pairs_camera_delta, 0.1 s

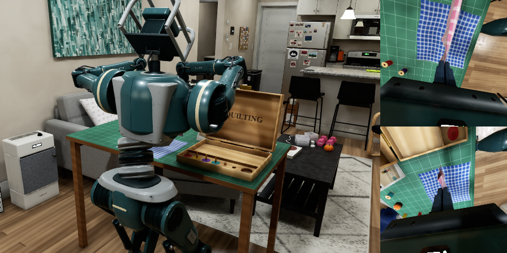R -61 -87 1532, -15 92 36, -53 23 -82, 2. L -243 -126 1639, 10 97 22, -54 24 -81, 2. Base. Camera 594, 3 -96 -29

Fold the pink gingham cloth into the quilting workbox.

R: position x=+27 y=+3 z=-7 rotation rx=+0.9 ry=+0.2 rz=-0.4 grip=-2 | L: position x=+26 y=+3 z=-8 rotation rx=+0.9 ry=+0.2 rz=-0.4 grip=-1 | base forward=+0 left=+0 turn_left=+0.0
